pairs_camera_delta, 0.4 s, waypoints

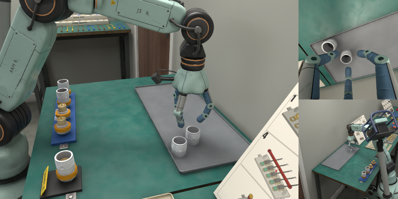R 107 50 691, -1 88 47, 56 -38 74, 54, tips 0 -35 146, 30 17 146, -30 18 146. Base. Camera 444, 0 -89 -46

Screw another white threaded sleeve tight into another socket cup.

position x=+19 y=+16 z=+0 rotation rx=+0.2 ry=-19.0 rz=-11.0 grip=+1 thumb thumb_x=+0 thumb_y=+0 thumb_z=+0 index index_x=+0 index_y=+0 index_z=+0 middle middle_x=+0 middle_y=+0 middle_z=+0 | base forward=+0 left=+0 turn_left=+0.0
